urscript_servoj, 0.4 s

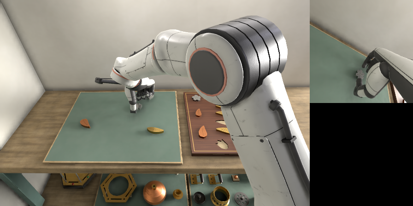R joints -47 34 89 -55 43 64, 599 464 26, 0 0 -100, 100 5 0, 29, tips 23 31 156, 23 101 158, 9 62 105, -14 57 94, -30 55 84. Torso joints 377. Base. Camera -35 213 605, 74 19 -65, 22 -97 -4
servoj([-0.8167, 0.5907, 1.5579, -0.9531, 0.7447, 1.1169])
rq_move(201)
set_thumb([0.023, 0.031, 0.156])
set_index([0.023, 0.101, 0.158])
set_middle([0.009, 0.062, 0.105])
set_ring([-0.014, 0.057, 0.094])
set_little([-0.030, 0.055, 0.084])
set_torso([0.377])
set_base([0.000, 0.000, 0.0000])

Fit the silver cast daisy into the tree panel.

servoj([-0.8159, 0.5988, 1.5715, -0.9693, 0.7194, 1.1549])
rq_move(217)
set_thumb([0.024, 0.035, 0.155])
set_index([0.025, 0.093, 0.157])
set_ring([-0.014, 0.057, 0.093])
set_little([-0.030, 0.056, 0.084])
